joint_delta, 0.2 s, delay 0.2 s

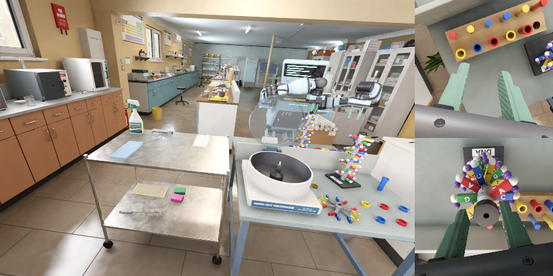R joints 138 9 -75 88 -73 107 -111, 450 12 331, -1 1 -100, -26 96 1, 38. L joints 144 50 -86 99 -77 95 20, 536 249 334, 21 -13 -97, -52 -85 0, 36. Torso joints 345. Base. Camera 1801 -595 618, -91 -10 -40, -14 99 6

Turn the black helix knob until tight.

R489497514502488511304500 L500500500500500500500500 B500500500
